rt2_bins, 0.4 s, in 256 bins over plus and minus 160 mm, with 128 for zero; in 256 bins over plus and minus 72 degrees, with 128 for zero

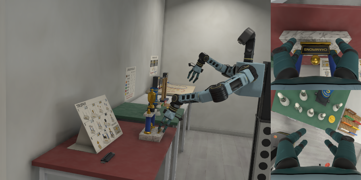R 455 -345 364, 41 -11 -91, 33 -91 25, 48, tips 19 -32 131, 19 32 131, -19 33 131, -19 -33 131. L 582 263 74, 40 1 -92, -1 100 0, 101, tips 19 59 131, 19 -59 131, -19 -51 131, -19 50 131. Base. Camera 317 2115 587, 25 -96 -14, -96 -26 6

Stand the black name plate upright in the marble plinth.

0 128 128 128 128 128 128 144 128 128 128 128 128 128 128 128 128 128 128 128 128 128 126 128 128 128 23 128 128 128 128 128 128 128 128 128 128 128 128 128 128 128
